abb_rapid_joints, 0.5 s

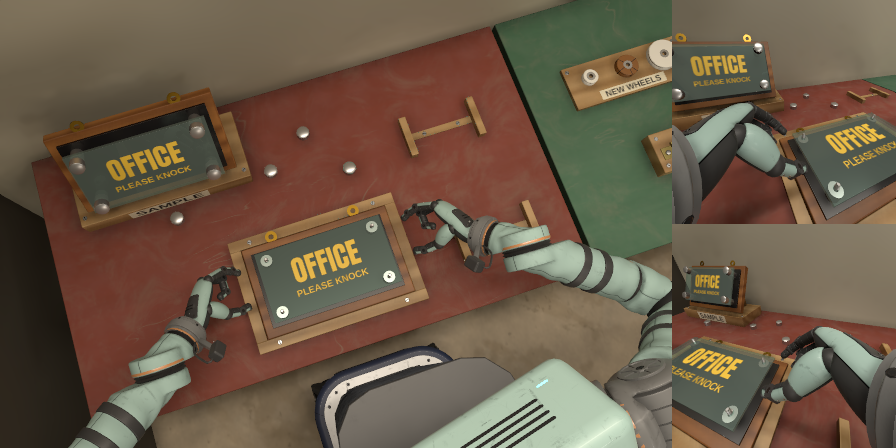R joints 20 45 -30 133 50 -64 94, 412 -78 100, 0 72 -70, 100 0 0, 31, tips 13 9 105, 13 69 106, 5 37 62. L joints 28 93 -50 128 39 -9 99, 411 232 101, 0 -72 -70, -100 0 0, 31, tips 13 -9 105, 12 -69 105, 6 -36 62. Torso joints 219. Base. Camera 235 139 1163, 21 -9 -97, -32 -95 2
T_ROB_R: MoveAbsJ [20.3,45.2,-30.2,133.3,50.0,-64.5,94.2], vmax, fine, tool0;
T_ROB_R: g_MoveTo 31.2;
T_ROB_R: Set_thumb [12.8,9.3,104.6];
T_ROB_R: Set_index [13.1,69.4,105.6];
T_ROB_R: Set_middle [5.4,36.8,62.1];
T_ROB_L: MoveAbsJ [27.9,93.1,-50.4,128.0,39.2,-8.9,98.9], vmax, fine, tool0;
T_ROB_L: g_MoveTo 31.1;
T_ROB_L: Set_thumb [12.6,-9.1,104.8];
T_ROB_L: Set_index [12.4,-69.2,105.3];
T_ROB_L: Set_middle [5.6,-36.3,61.7];
Set_torso [219.2];
Set_base [0.0,0.0,0.0];

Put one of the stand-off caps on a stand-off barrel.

T_ROB_R: MoveAbsJ [22.8,43.4,-31.3,131.4,49.7,-66.0,94.6], vmax, fine, tool0;
T_ROB_R: g_MoveTo 32.4;
T_ROB_R: Set_thumb [12.8,8.3,104.6];
T_ROB_R: Set_index [13.1,70.4,105.6];
T_ROB_L: MoveAbsJ [23.8,91.7,-44.8,128.4,38.7,-14.4,103.9], vmax, fine, tool0;
T_ROB_L: g_MoveTo 32.5;
T_ROB_L: Set_thumb [12.6,-8.1,104.8];
T_ROB_L: Set_index [12.4,-70.2,105.3];
Set_base [0.0,-0.2,0.0];
